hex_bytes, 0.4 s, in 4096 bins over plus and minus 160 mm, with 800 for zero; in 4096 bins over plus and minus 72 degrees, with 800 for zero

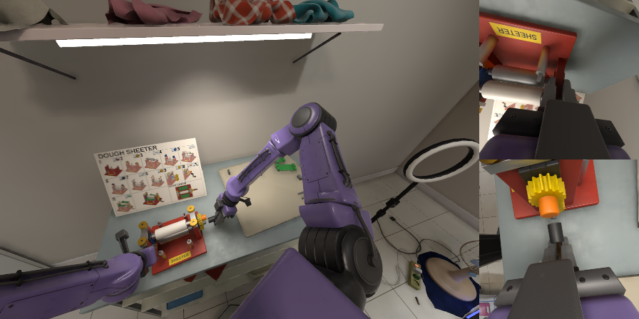R -96 669 347, -44 88 -18, -39 0 92, 13. L -326 628 206, -22 82 53, -92 0 -38, 16. Base. Head -42 42. Camera 718, 0 67 74, 100 0 0

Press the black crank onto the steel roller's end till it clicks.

8097FF8318018087F7FEC800800800800800800FF8800800800800800
